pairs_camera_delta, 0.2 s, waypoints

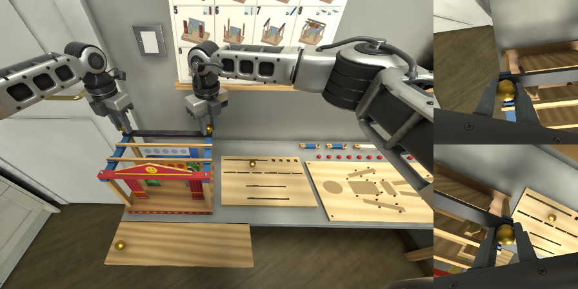R -26 -52 529, 0 68 73, 80 -44 40, 26. L -296 -53 533, 0 68 73, 93 27 -25, 26. Base. Head -7 47. Camera 596, 0 -68 -73

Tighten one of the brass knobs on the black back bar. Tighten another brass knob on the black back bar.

R: position x=+0 y=+0 z=+1 rotation rx=+0.0 ry=+17.9 rz=+19.2 grip=-7 | L: position x=+0 y=-1 z=+0 rotation rx=+0.0 ry=+17.9 rz=+19.3 grip=-7 | base forward=+0 left=+0 turn_left=+0.0 | head pan=-0.7 tilt=+0.0
